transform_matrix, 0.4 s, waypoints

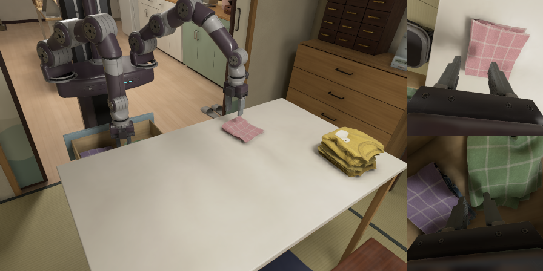R 339 -36 694, -2 0 -100, 25 97 -1, 32. L 527 400 861, 5 2 -100, 97 25 5, 53. Base. Camera 1327 -280 1420, -69 46 -56, 53 85 4
right matrix: -0.969 0.246 -0.017 0.339 0.246 0.969 -0.005 -0.036 0.015 -0.009 -1.000 0.694; gripper: 0.032
left matrix: -0.250 0.967 0.052 0.527 0.968 0.250 0.016 0.400 0.003 0.054 -0.999 0.861; gripper: 0.053
base: 0.000 0.000 0.000

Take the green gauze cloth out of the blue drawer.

right matrix: -0.965 0.263 -0.014 0.338 0.263 0.965 0.001 -0.033 0.014 -0.003 -1.000 0.670
left matrix: -0.250 0.967 0.052 0.527 0.968 0.250 0.016 0.400 0.002 0.054 -0.999 0.861
